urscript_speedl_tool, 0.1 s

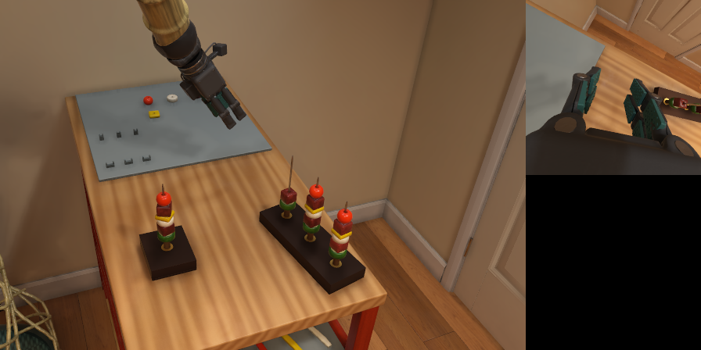R -51 617 1089, 44 86 28, 55 -1 -84, 52. Base. Camera 803, 3 59 81, 100 -5 0

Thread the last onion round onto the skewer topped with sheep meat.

speedl(in_tool([0.009, -0.225, 0.052, 0.00, 0.00, 0.00]), a=5)
rq_move(137)
set_base([0.000, 0.000, 0.00])
